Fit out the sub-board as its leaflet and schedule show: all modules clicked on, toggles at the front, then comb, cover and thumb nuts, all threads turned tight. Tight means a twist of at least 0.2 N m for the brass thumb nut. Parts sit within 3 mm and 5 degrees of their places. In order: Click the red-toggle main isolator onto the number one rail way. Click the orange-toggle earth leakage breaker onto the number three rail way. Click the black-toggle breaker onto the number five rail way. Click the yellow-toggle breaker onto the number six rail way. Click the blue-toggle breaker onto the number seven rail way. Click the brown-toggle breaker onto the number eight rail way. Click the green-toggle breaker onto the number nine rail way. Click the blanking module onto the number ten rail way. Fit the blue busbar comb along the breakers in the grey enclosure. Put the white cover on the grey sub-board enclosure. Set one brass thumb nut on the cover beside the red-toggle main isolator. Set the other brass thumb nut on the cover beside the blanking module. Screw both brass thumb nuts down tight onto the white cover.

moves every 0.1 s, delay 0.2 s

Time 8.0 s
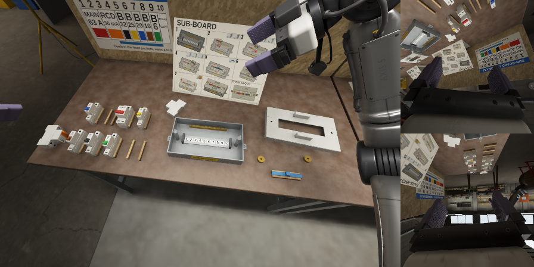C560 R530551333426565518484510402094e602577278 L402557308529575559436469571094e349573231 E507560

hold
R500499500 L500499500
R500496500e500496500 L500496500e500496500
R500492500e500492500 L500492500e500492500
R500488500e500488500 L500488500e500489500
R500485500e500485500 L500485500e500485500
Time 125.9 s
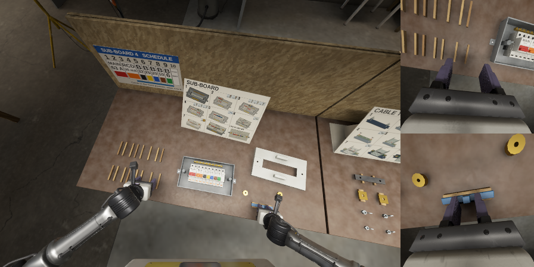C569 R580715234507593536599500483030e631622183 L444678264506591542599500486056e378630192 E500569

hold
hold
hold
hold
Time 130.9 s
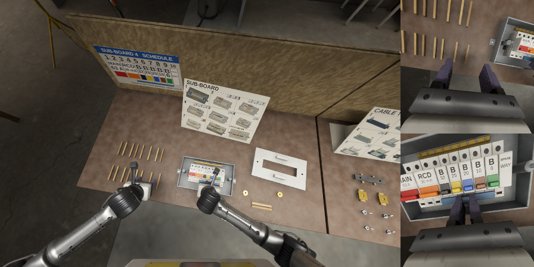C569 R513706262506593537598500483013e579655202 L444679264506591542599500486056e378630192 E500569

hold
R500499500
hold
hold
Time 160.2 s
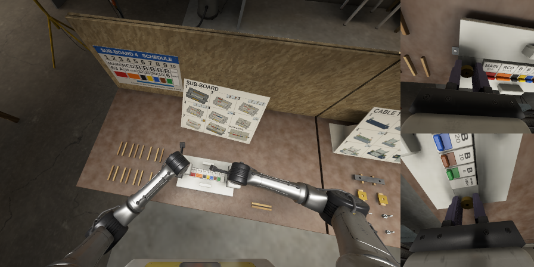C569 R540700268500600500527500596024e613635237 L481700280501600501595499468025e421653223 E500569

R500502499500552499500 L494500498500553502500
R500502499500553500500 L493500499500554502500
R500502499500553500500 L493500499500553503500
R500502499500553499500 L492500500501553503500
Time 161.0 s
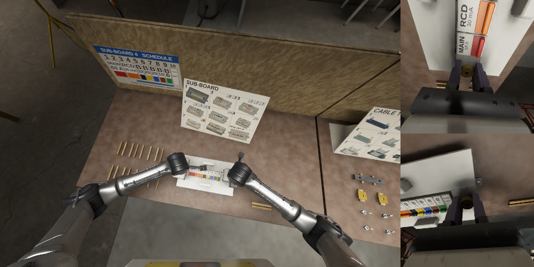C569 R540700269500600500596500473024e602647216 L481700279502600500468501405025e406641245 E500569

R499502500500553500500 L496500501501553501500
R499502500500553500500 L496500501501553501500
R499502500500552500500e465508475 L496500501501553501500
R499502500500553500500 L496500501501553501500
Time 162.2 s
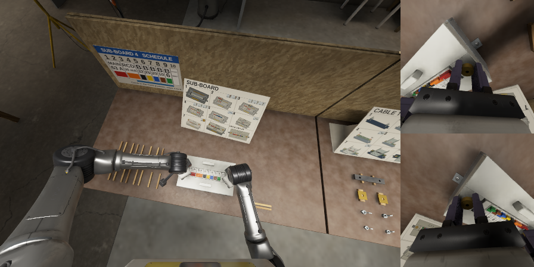C569 R540700268500600499414500449023e554656188 L481700279501600500454501589023e406619273 E500569

hold
hold
hold
hold
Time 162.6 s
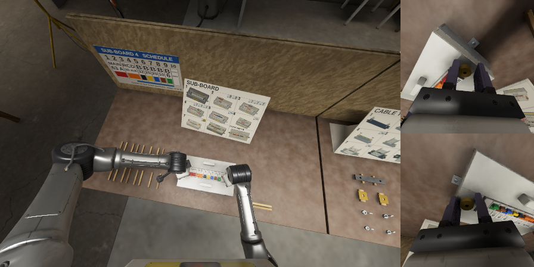C569 R540701268500600499409500458032e551655188 L480700279501600500463500593032e406618274 E500569

R500499500500477500500e508501501 L500501500500477500500
R500499500500454500500 L500501500499454500500
R501500500500445500500 L500501499499445500500
R501500501500445500500e551502515 L500500501500445500500
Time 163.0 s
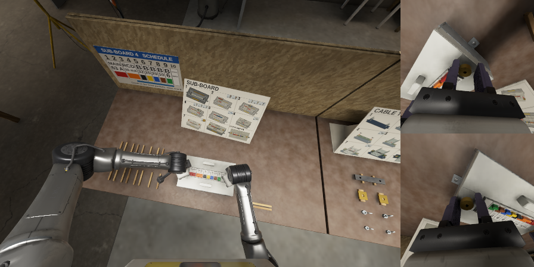C569 R540701269500600500416500446032e553655188 L480700279501600501452500588032e406619272 E500569

R500500501500445501500 L500500501501445500500
R500500500500444501500 L500500501500444500500
R500500500500444501500e546493524 L500500501500444500500
R500500500500445501500 L500500500500445500500
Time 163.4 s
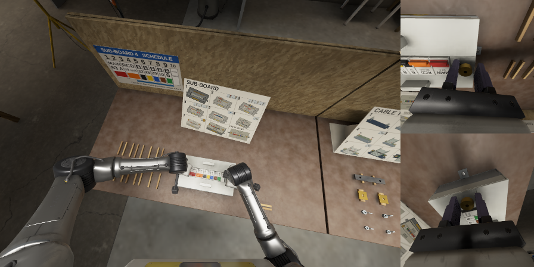C569 R540700268501600500482500402032e572656194 L480700279500600500403500524032e404627263 E500569

R500500500500445500500 L500501499500444500500
R499500500500445500500 L500501500500444500500
R500499501499444501500 L500500500500445500500
R501499501499444501500e530485532 L501500500500445500500
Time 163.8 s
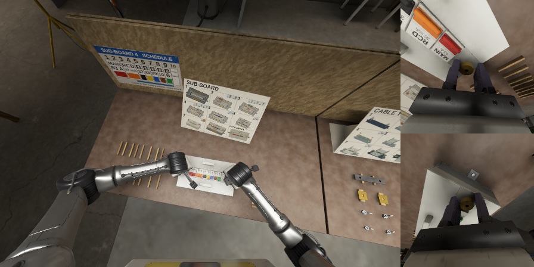C569 R540701268501600500560500420032e590653204 L480700279500600500417500444032e404634254 E500569

R500500500500445501500 L500500500500445500500
R500500500500445501500 L500501500500444500500
R500500500500445500500 L500501499500445500500
R500500501500445500500 L500500500500445500500
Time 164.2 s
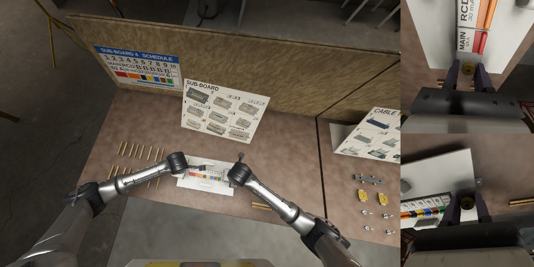C569 R540700268500600500600500491032e603647217 L480700279500600500485500401032e407642243 E500569

R500500500499444501500 L500500500500444500500
R500499500499445501500 L500500500500444500500
R500499500500445500500 L501500501501445500500
R499500501500445500500 L500500501501445500500
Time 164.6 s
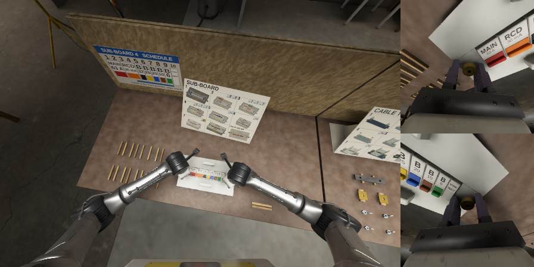C569 R540700268500600500574500568032e610640229 L480700279500600500563500422032e413649232 E500569

R500500500500444501500 L500500500500444500500
R500500500500444501500 L500500501500445500500
R500500500500445500500 L500500501500445500500
R500500501500445500500 L500501500500445500500
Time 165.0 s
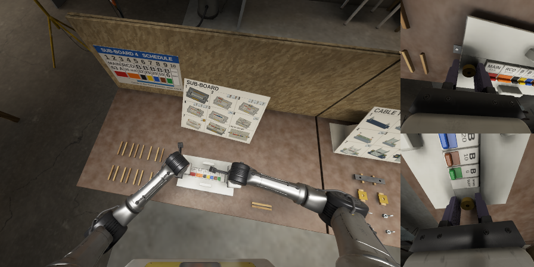C569 R540700268500600500489500599032e614632241 L480700279500600500600500505032e427655217 E500569

R500499500500444500500e502483525 L500501499500445500500
R500499500500444500500 L501500500500445500500
R500499500499445501500 L500499500500445500500
R500500500499445501500 L501500500500444500500
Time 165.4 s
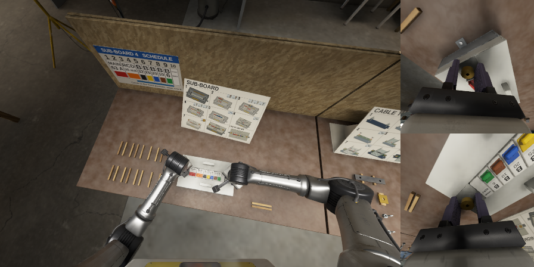C569 R540700268501600500426500567032e614627249 L479701279500600500571500570032e439657208 E500569

R500500500500445500500 L501500500501444500500e544494485
R499500500500444500500 L501500500501445500500e531495491
R499500500500444501500 L500500500500445500500e512498497
R500500501500445501500 L500500501500445500500e503499500
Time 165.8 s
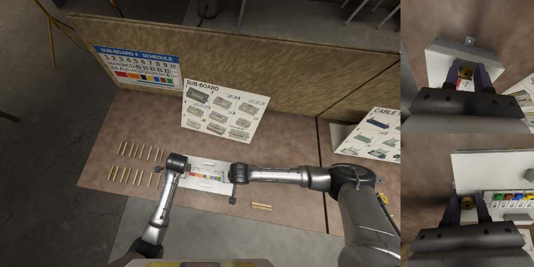C569 R540700268500600500400500491032e613620259 L480701279501600500496500600032e458656200 E500569

R500499500500445500500e489478527 L500499501500445500500e501499501
R500499500500448500500 L500500501500449500500e500500500
R500499501500467500500 L500500501500467500500e499501501
hold
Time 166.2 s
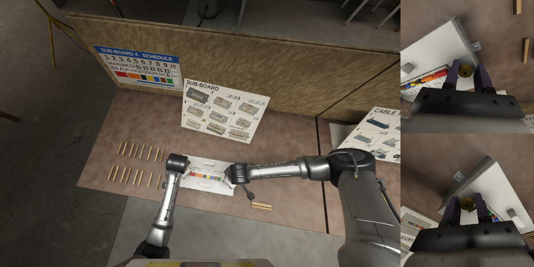C569 R540700268500600500440500420032e610613269 L480701279501600500424500565032e461655199 E500569

hold
R500500500500500500484 L499500500500500500484
hold
hold
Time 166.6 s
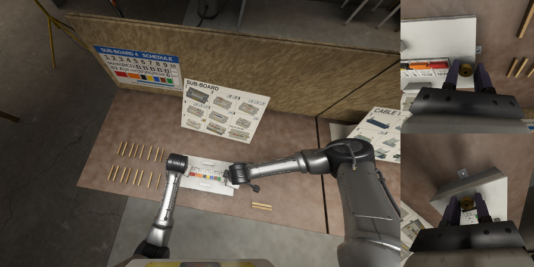C569 R540700268500600500465500406032e608609273 L480701279500600500408500540032e461655199 E500569

hold
hold
hold
R499500500499504500492 L496500502501504501500
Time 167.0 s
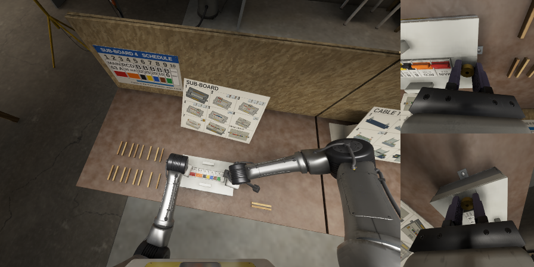C569 R540700269500600500466500406023e608609273 L480701279501600500408501540025e461655199 E500569

R499500500499523500500 L496500502501523501500e489502503
R499500500500544500500 L496499502501544501500e478504507
R499500500500554500500 L496499502501554501500e465505512
R499500500500556500500 L496499502501556501500e457504516
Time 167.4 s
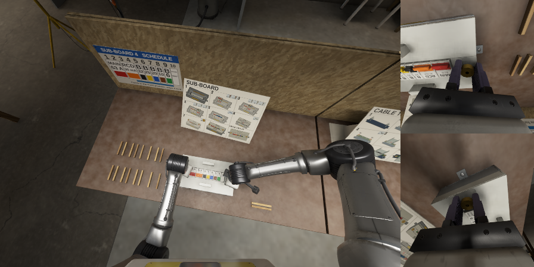C569 R540700268500600500453500412023e609611271 L480701279501600500415501553025e460656200 E500569

R499500501500556500500 L496499502501556501500e455502520
R499500501500556500500 L496499502501556501500e456500522
R499500501500555499500 L496499502501556501500e459498524
R500500501500555499500 L498499502501557501500e461495526
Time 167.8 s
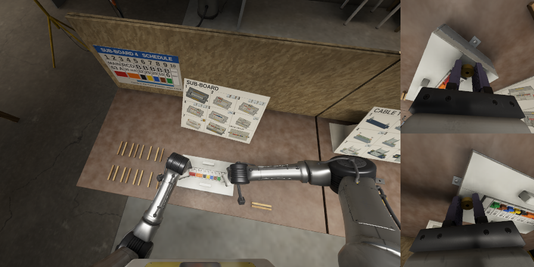C569 R540700268500600500403500475023e613618261 L480701279501600500479500598025e444657206 E500569

R500500501500556500500 L499499502501557501500
R500500501500556500500 L499499501501557501500
R500500501500556499500 L499499501500556500492
R501500501500555499500 L498499500500556501500
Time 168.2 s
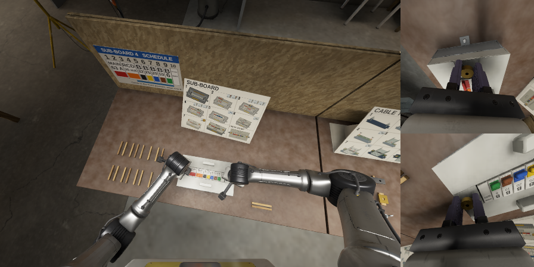C569 R540700268500600500416500554023e614625252 L480701279500600500558499581023e428656216 E500569

R501500500500555500500e498513480 L498499500500557501500e472485531
R501500500500556499500 L497499500500557501500
R501500500499556499500 L497499500500556501500
R501500500500555500500 L496499500500556501500
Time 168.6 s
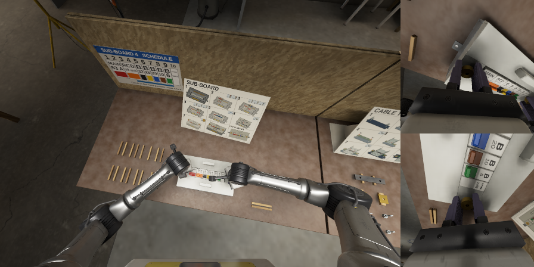C569 R540700268500600500483500599023e614632243 L480701279501600500599499512023e416651228 E500569

R501500500500555499500 L496499500501556501500
R501500499499556499500 L495499500501557501500
R501500499499556500500 L495499500500557502500
R500500499500555500500 L494499500500556502500
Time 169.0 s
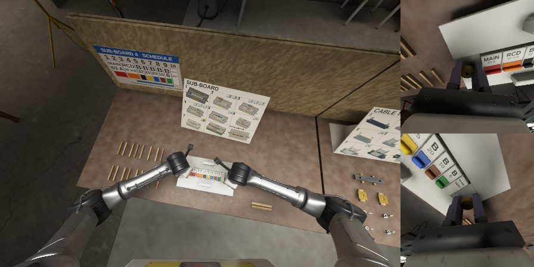C569 R540700269500600500569500572023e610640230 L481701279502600501568499427023e408643242 E500569

R500500499500555499500e486514475 L494499501501556502500
R500500499499556499500 L494499501501556502500
R500500499499556500500 L494499502501556502500
R500500499500556500500 L494499502501557502500
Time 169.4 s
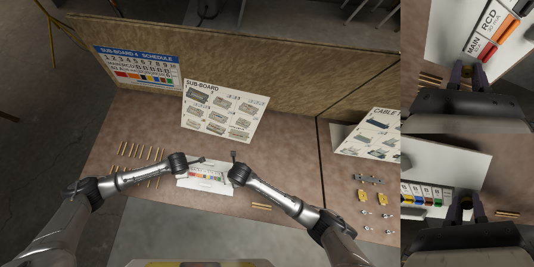C569 R540700269500600500600500497023e603646218 L481701279502600500492500400023e405636253 E500569

R499500499500555500500 L494499503501557501500e497478526
R499500499499555500500 L494499503502556501500
R499499499499555500500e467511473 L495499504502556501500
R499499499500555500500 L495499504502556501500
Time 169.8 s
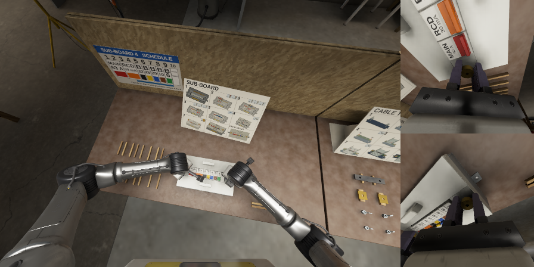C569 R540700269500600500565500424023e592652206 L481701278501600499421501439023e404627263 E500569

R499499500500556499500e460508475 L496499504502556501500
R499499500500555499500 L496499504501556501500
R499499500500555500500 L496499504501556501500
R499499501500555500500e451502482 L497499504502556501500
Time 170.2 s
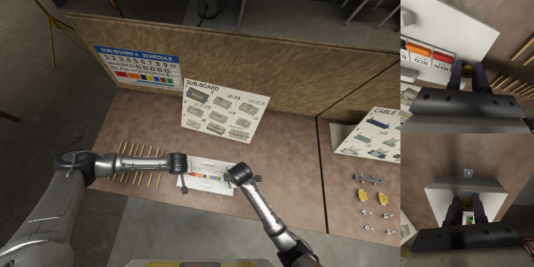C569 R540700269500600500498500400023e580655197 L481701278501600500400501507023e406622270 E500569

R499499501500555500500 L497499504502556501500
R499499501500552500510e452498489 L498499503501553500510
R499499501500533500509 L498499503501533501509
L498499503501512501500
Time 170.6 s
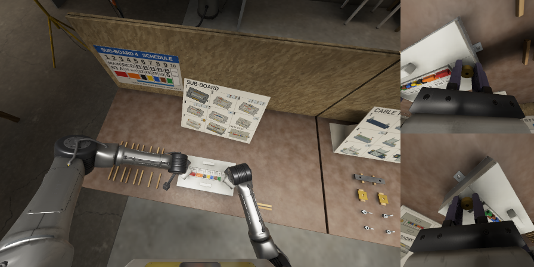C569 R540700268500600500425500434023e559656189 L480701278501600500438501578023e409613279 E500569

hold
R499499501500500500500
hold
hold
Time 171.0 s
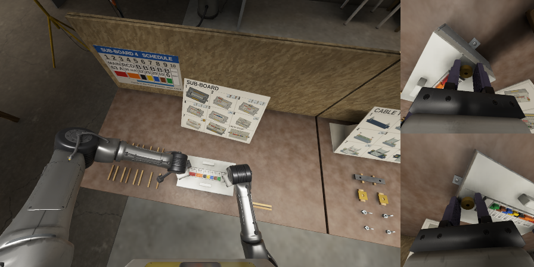C569 R540700268500600500409500458032e551655188 L480701279500600500463500593032e411610282 E500569

hold
R500500500500476500500e507500501 L500500500500477500500
R500500500500453500500 L500500500500454500500
R500500500500445500500 L500500499500445500500
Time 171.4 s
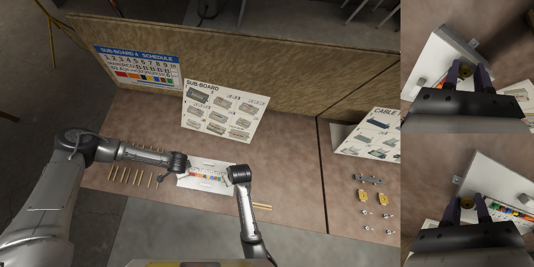C569 R540700268500600500409500459032e551655188 L480701279500600500463500593032e411610282 E500569

R501500501500445501500e551502515 L501500501500445499500
R500500501500445501500 L500500501500445499500
R500500500500445500500 L500500501500444500500
R499500500500444501500e546494525 L499500500500444500500
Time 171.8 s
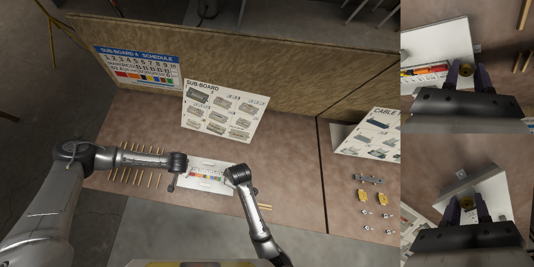C569 R540700269500600500462500408032e566656191 L480701279500600500410500544033e407617274 E500569

R500500500499444501500 L500500500500444500500
R501500500500445500500 L500500500500445500500
R499500501500445501500 L499500500500445500500
R500500500499445501500e533486531 L500500499500445500500
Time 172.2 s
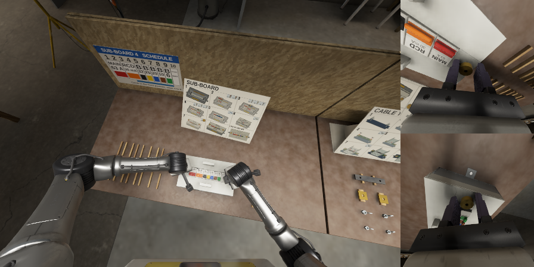C569 R540700268501600500543499410032e586654201 L480701279501600500407501462032e404626265 E500569

R501500500500445500500 L501500500500445500500
R501500501500445500500 L501500500500445500500
R499500500499445501500 L500500500500445500500
R500500500499444501500 L500500500500444499500
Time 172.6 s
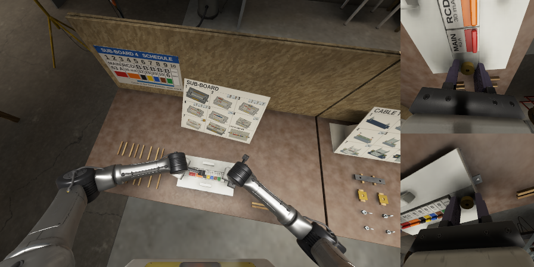C569 R540700268501600500596499471032e600648214 L480701279500600500465500406032e404633255 E500569

R501500500500444501500 L500500500500444499500e506515478
R500500500500444501500 L500500499500444500500
R499500500500445500500 L500500500500444500500
R500500501500445500500 L501500501500445500500
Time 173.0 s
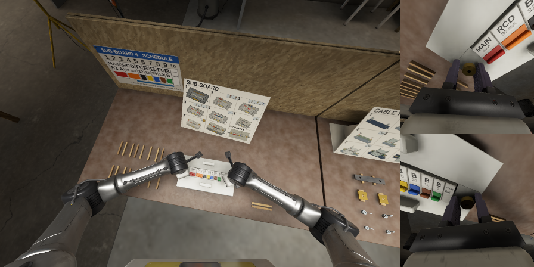C569 R540700268500600500580500560032e610640228 L479701279500600500555500416032e407642243 E500569

R500500501500445500500 L500500500500445500500
R500500500500444500500 L500500501500445500500
R500500500500445500500 L500500500500445500500
R500500500499445501500 L500500500500444500500
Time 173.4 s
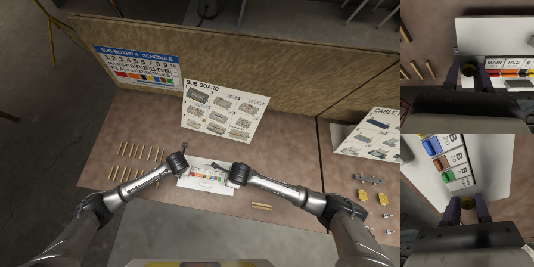C569 R540701269500600500520500598032e612636236 L480700279500600500597500474032e412648234 E500569

R500500500499445501500 L500500500500445500500e523512474
R500500500500444500500 L500500500500445500500
R500499501500444500500 L500500500500444500500
R500499500500444500500 L501500500500444500500
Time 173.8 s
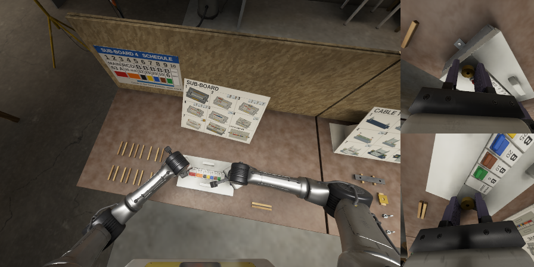C569 R540701268500600499434500575032e614628248 L480700279500600500578500562032e424655219 E500569

R500500500500445501500e498483524 L501500500500445500500e534505476
R499500500500445501500 L500500500500445500500
R499500500500445500500 L500499500501445500500
R500500499500444500500 L501499500500445500500e541499480
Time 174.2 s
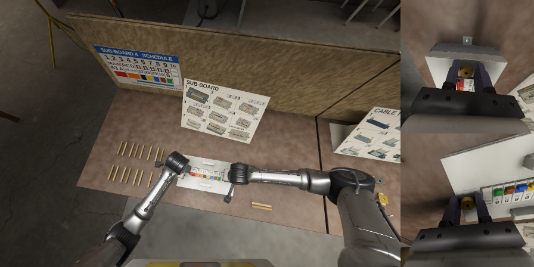C569 R540701268500600500401500511032e614622256 L480700279501600500517500599032e435657210 E500569

R501500500499444500500 L501500500500445500500
R500500501500445500500e489479527 L500500501500445501500e543495486
R500500501500449500500 L500500500500448501500e529496491
R500499501500467500500 L500499501501467500500e511498497
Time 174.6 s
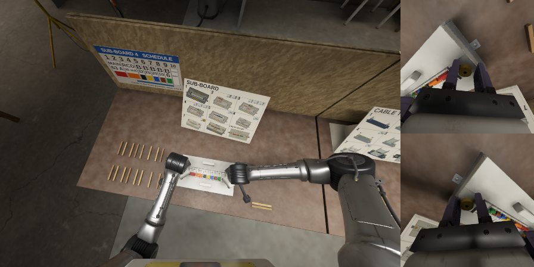C569 R540701268500600500425500434032e611615266 L479700279501600500439501579033e453657202 E500569

L499499501501489500500
hold
R500500500499500500484 L499499501500501501484
hold
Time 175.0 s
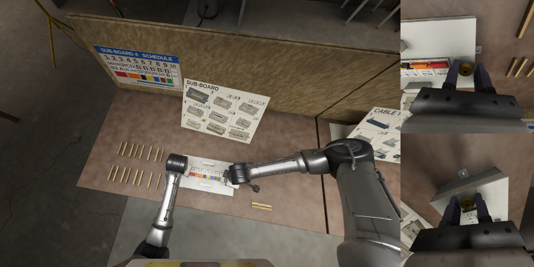C569 R540700269500600500465500406032e608609273 L480700279501600500408500540032e461656199 E500569

L500500501500500500500
hold
hold
hold
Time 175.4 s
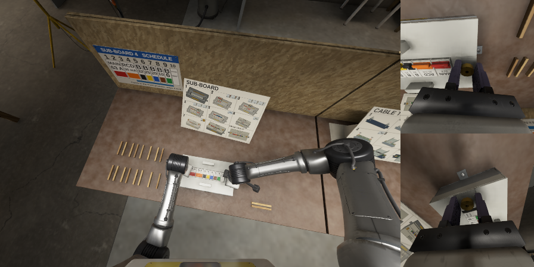C569 R540700268500600499466499406029e608609273 L480700279501600500408500540025e461655199 E500569

R498500500500504500500 L496500502501504501500
R498500500500523500492 L496500502501523501500e493501502
R498500500501544500500 L496500503501544501500
R498500501501554500500 L497500503501554501500
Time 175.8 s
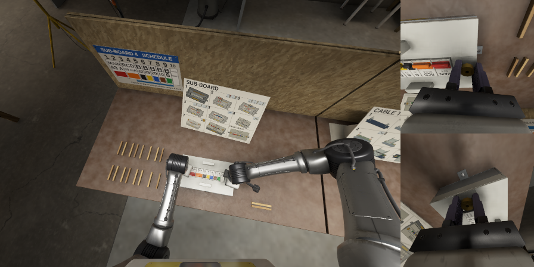C569 R540700268501600499463499407023e608609273 L480700279501600500409501542025e461656199 E500569

R498500501500556500500 L497500503501557501500e454505517
R498500501500556500500 L497500503501557501500
R499500502500556500500 L497500502501557501500
R499500502500556500500 L497500502501557501500e457497525
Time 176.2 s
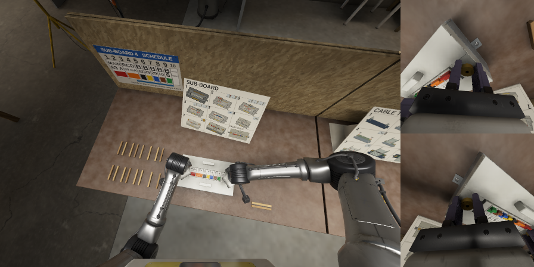C569 R540700268500600499411500455023e612616264 L480700279501600500459500591025e448657204 E500569

R500500502500556499500 L497499502501557501500
R500500502500555499500 L497499502501556501500
R501500502500555499500 L497499502500556501500
R501500502500556499500 L497499502500557501500e467488530
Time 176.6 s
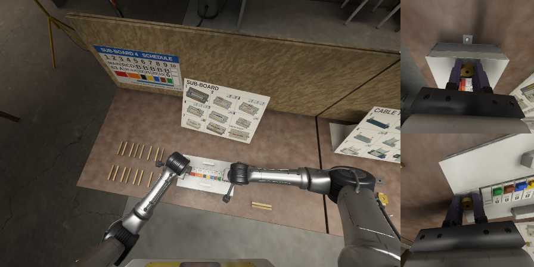C569 R540700268500600499411500545023e614625252 L480700279501600500549499587025e427656216 E500569

R501500501500556499500 L497499502501557500500
R501500501500556499500 L497499501500557500500
R502500501500555499500 L497499501500557501500
R502500500500555499500 L497499501501556501500
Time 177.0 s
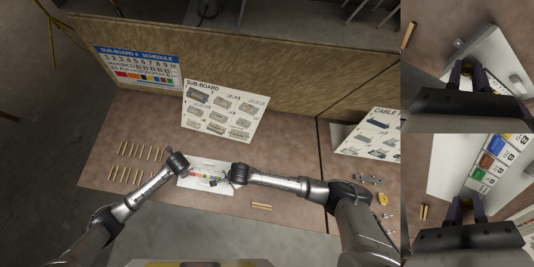C569 R539701268499600500463500593023e614630245 L480700279501600500595499532025e418652225 E500569

R502500500499556499500 L496499501501556501500
R502500499499556499500e493513478 L496499501500557501500
R502500499499556499500 L496499501500557502500
R501500499499555499500 L496499501501556502500
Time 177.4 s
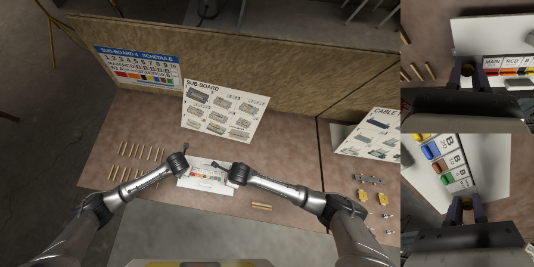C569 R539701269499600500544500590023e612637234 L481701279501600501588499452025e410646237 E500569

R501500498499555499500 L495499501501556501500e489480529
R501500498499555500500 L495499501501557501500
R500500498499556500500 L496499502501557502500
R500500498499556500500 L498499502500557501500
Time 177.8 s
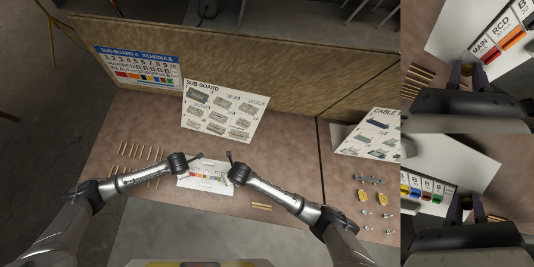C569 R540701269500600500596500528023e607643224 L481701279501600500524500403025e406639248 E500569

R499500498499555500500 L498499501500556501500
R499500498499555500500e473513473 L498499501501556501492
R499499498499556500500 L498499501501557501500
R498499499499556500500 L498499501501557501500
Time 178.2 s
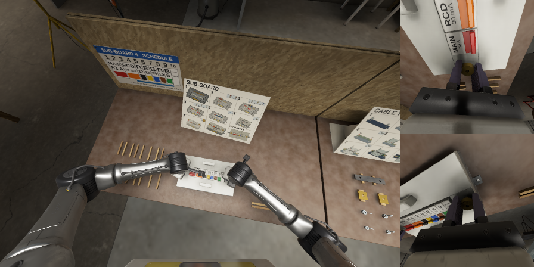C569 R540701269500600500585500448023e598650211 L480701279501600500444500417023e404631259 E500569

R498499499500555500500 L497499500500557501500
R498499499500555500500e460508476 L497499500500557501500
R498499500500556500500 L497499500500556501500
R498499500500556500500 L496499500500556501500
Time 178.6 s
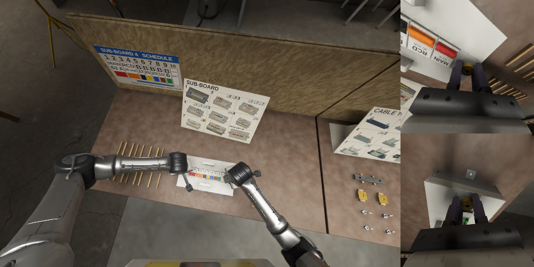C569 R540701269500600500519500402023e583654199 L480701279501600500401501486023e405623268 E500569

R498499501500556500500e451502483 L496499500501557501500
R498499501500555500500 L496499500501557501500
R498499501500552500510 L495499500500553501510
R499499501500532500509e470497496 L495499501500533501509
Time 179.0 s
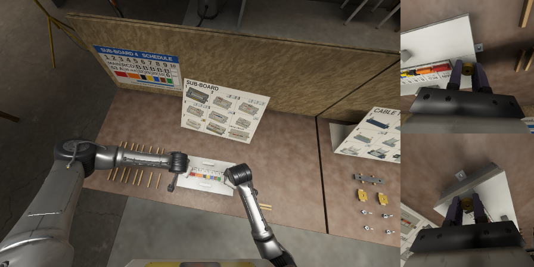C569 R540701268500600500440500420023e564656190 L481701279501600501423500564023e408615277 E500569

R499499502500511500500
L495499501500503502500
hold
hold
